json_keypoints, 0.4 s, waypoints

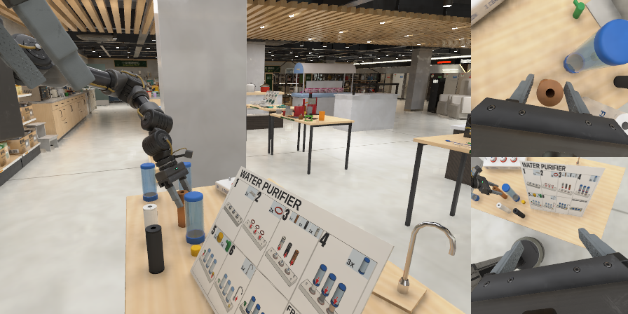R 538 -121 486, 21 46 -86, 91 -42 0, 110. L 414 453 93, 45 -6 -89, -13 -99 0, 60. Base. Camera 797 -376 480, -24 94 -26, 97 24 0
{"right": {"points": [512.5, -175.9, 589.0, 479.2, -93.6, 485.4, 597.2, -148.2, 485.7]}, "left": {"points": [360.0, 460.3, 199.9, 409.1, 413.2, 93.2, 419.4, 492.7, 92.9]}, "base": [0.0, 0.0, 0.000]}

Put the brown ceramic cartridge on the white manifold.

{"right": {"points": [512.6, -176.0, 588.9, 479.3, -93.8, 485.2, 597.3, -148.4, 485.5]}, "left": {"points": [360.2, 459.4, 200.0, 411.3, 432.0, 92.9, 416.6, 473.8, 93.0]}}
